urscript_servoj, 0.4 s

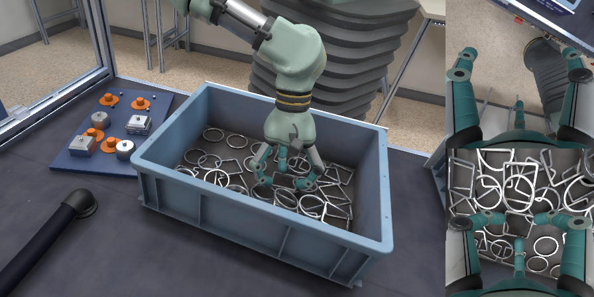R joints 26 89 -52 123 -141 73 3, 353 -475 32, 24 -10 -97, -92 -35 -19, 50, tips 0 -34 137, 29 16 135, -28 15 134. L joints 120 25 -94 89 -105 123 -67, 481 108 377, 0 0 -100, 0 -100 0, 142, tips 0 82 147, 71 -41 147, -71 -41 147. Torso joints 383. Base. Camera 596 -815 443, -60 46 -65, 55 83 7
servoj([0.4491, 1.5533, -0.8991, 2.1529, -2.4582, 1.2763, 0.0523]) # right
rq_move(165) # right
set_thumb([0.000, -0.034, 0.137]) # right
set_index([0.029, 0.016, 0.135]) # right
set_middle([-0.028, 0.015, 0.134]) # right
servoj([2.0970, 0.4404, -1.6424, 1.5553, -1.8404, 2.1464, -1.1775]) # left
rq_move(0) # left
set_thumb([0.000, 0.082, 0.147]) # left
set_index([0.071, -0.041, 0.147]) # left
set_middle([-0.071, -0.041, 0.147]) # left
set_torso([0.383])
set_base([0.000, 0.000, 0.0000])

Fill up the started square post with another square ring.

servoj([0.4732, 1.6641, -0.8749, 2.2050, -2.3262, 1.2628, -0.0156]) # right
rq_move(191) # right
set_thumb([0.000, -0.024, 0.132]) # right
set_index([0.015, 0.009, 0.127]) # right
set_middle([-0.016, 0.010, 0.129]) # right
servoj([2.0974, 0.4416, -1.6418, 1.5572, -1.8403, 2.1463, -1.1765]) # left
